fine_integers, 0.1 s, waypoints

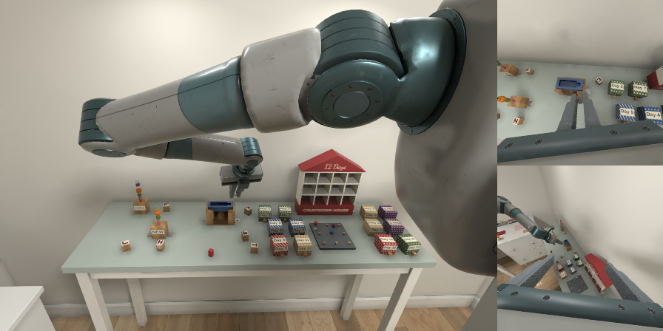R 541 -32 598, 23 72 -65, 91 -40 -13, 128. L 498 453 177, 49 23 -84, 42 -91 0, 14. Base. Camera -265 318 662, 90 11 -43, 13 -99 4
54119,-3208,59803,-20821,-12754,-8445,12800,49804,45326,17737,-28360,-6185,-8361,1426,0,0,0

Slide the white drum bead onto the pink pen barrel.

54147,-3301,59790,-20821,-12754,-8459,12800,48008,54444,17788,-27284,-8412,-8025,1149,3,3,-3
